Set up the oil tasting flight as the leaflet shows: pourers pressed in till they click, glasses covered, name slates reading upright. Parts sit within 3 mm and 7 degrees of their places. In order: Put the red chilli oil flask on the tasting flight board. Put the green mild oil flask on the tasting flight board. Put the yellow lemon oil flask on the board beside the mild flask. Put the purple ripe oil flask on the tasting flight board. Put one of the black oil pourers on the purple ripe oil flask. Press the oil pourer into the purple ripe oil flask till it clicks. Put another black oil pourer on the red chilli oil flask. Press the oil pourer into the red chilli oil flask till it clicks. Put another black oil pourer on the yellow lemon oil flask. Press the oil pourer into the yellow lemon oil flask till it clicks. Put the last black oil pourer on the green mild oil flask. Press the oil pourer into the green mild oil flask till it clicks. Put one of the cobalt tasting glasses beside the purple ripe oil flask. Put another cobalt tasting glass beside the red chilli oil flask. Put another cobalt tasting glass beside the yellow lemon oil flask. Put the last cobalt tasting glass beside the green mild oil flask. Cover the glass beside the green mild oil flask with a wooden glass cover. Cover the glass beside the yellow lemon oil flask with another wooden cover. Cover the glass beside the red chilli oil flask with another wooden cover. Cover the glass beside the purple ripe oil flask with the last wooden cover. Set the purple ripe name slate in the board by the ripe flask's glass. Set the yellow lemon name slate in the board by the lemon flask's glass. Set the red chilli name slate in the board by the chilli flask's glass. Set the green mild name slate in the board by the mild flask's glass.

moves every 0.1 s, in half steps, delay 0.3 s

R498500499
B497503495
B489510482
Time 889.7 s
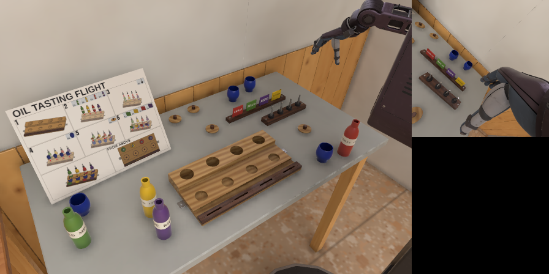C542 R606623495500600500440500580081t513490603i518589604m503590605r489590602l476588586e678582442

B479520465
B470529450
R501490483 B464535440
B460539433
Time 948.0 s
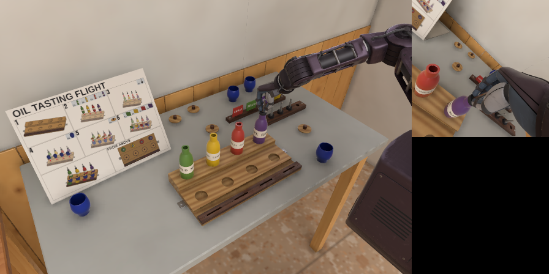C542 R549648451500600499445500583004t513531604i520547605m505548604r491535549l482534545e628586436

R500498497t500499499i500501500m500501499l500501499
R500490497t500497500i500504500m500503500
R500478497t500495500i500506500m500505500r500500499
R500458497t500489500i500513500m500511500r500500502l500500501e503474492
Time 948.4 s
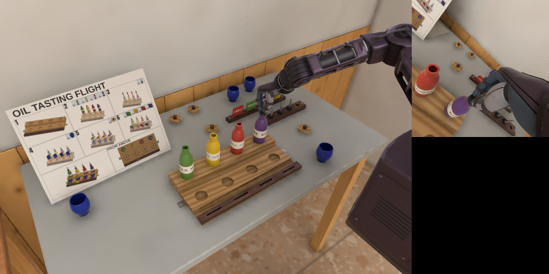C542 R549648451500600499445500583005t513530604i520547605m505549605r492535551l482534546e628586436

R502442501m500509501r500499503e508464489
R512428517r500499504
R530426537t500497500l500500501
R547454560m500501500r500500502l500500501
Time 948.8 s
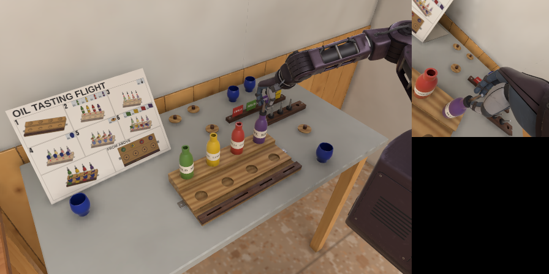C542 R549642452500600499445500583021t513523604i520556605m505557604r492535551l481534546e629583435

R558492579l501499503
R564524588
R562540587l501499502e542532504
R562552581
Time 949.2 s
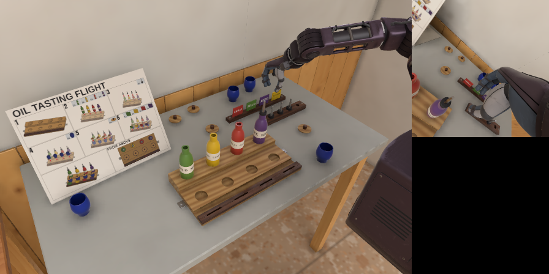C542 R556631461499600499445500583030t513518604i520561605m505561605r492534555l481534547e635579434

R560556577
R556562575
R555566574
R553572572
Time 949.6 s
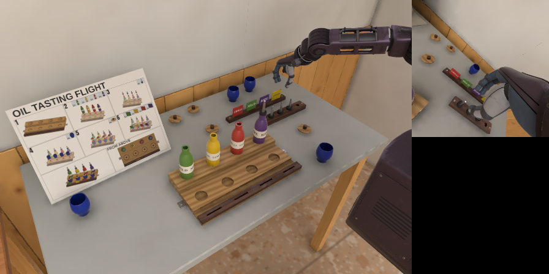C542 R569639479500600499445501583030t513518604i520561605m505561605r492534555l482533550e644586435

R551574568
R546574559e492542507
R538572549503502500500e484536508
R524562531e485534506
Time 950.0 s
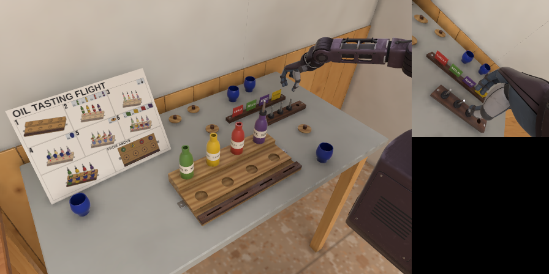C542 R580653494500600499445501583030t513518604i520561605m505561605r492534555l482533550e647595436

R512548514
R503526502
hold
hold
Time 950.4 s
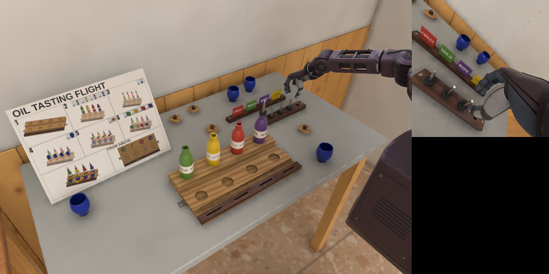C542 R587668503500600499445500584030t513518604i520561605m505561605r492534555l482533550e645603437

R500498497
hold
R500510497
R498528499
R498544499
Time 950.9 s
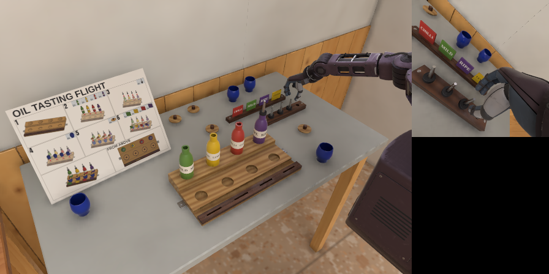C542 R588670504500600500445500584030t513518604i520561605m505561605r492534555l482533550e644605437

R498552499
R500548497
R500538497
R500524497
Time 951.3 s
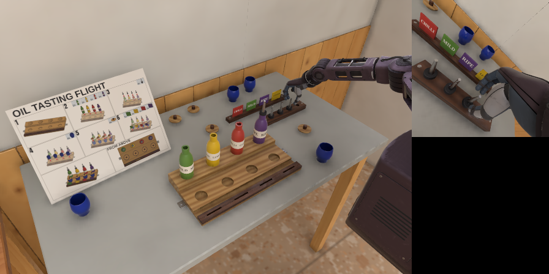C542 R588676504500600500445500584030t513518604i520561605m505561605r492534555l482533550e643608438

hold
R500500497
hold
hold
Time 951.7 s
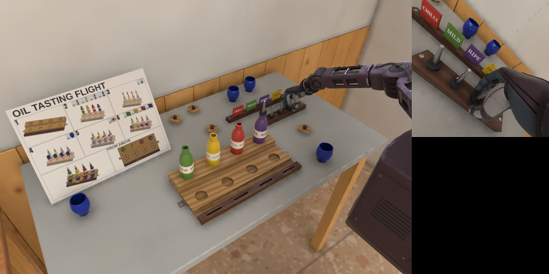C542 R588684504500600500445500584031t513518604i520561605m505561605r492534555l482533550e641613438

Rt500504500i500495500m500495500
hold
Rt500504500i500495500m500499500
Rt500504500i501500500m500500499
hold
Rt500504500
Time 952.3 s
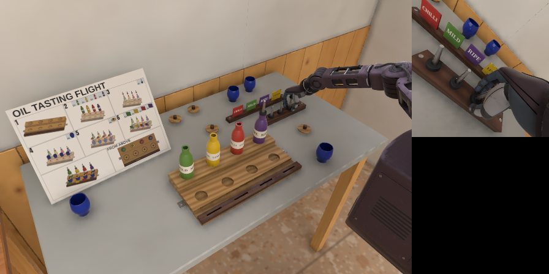C542 R588683504500600500445500584025t513521604i520558606m505560606r492534555l482533550e641613438

Rt500502499i499496499m500497499
Rt500508498i499493499m500494499r500500498l500500499
Rt501514496i498490498m500491498l500500498
Rt501515495i499490497m500491497r500500497
R501496496t501514496i499490497l501500498
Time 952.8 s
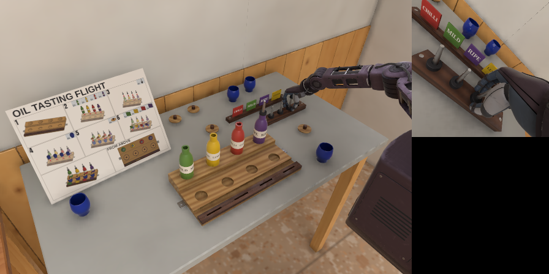C542 R588683504500600500445500584025t513523605i521559606m505561605r492534555l482533550e641613438

R501488496i499489497m500494498r500500498l501501498
R500486497i499491498r500500498
Rt501513496m500494499r500500498l500500498
R500494497r500500498l500500498
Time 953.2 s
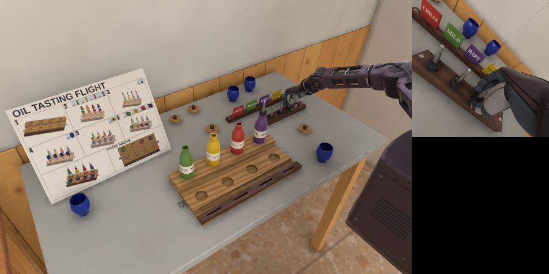C542 R588683504500600500446500584018t513526603i520557605m505556604r492534552l482533548e641613438

Rt502514496m499493498r500500498
hold
R500494497r500501498l500501498
R497474498
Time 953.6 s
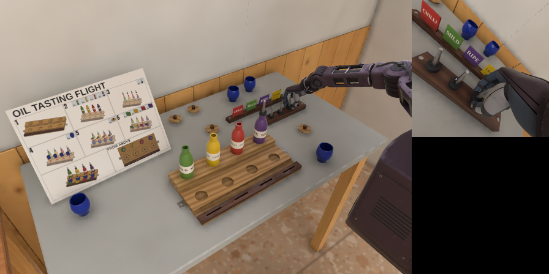C542 R588682504500600500445500584017t513526604i520555605m506556605r492534550l482533545e641612438

R494446495e506466502
R482418491
R468404483i499492498r499501499
R446402475
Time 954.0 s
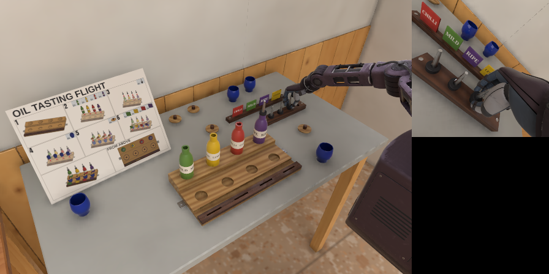C542 R588680504500600500445500584016t513526604i520556605m505555605r492534548l482534543e642611438

R431412468
R418422459
R413432452e456456499
R410442443e451458498
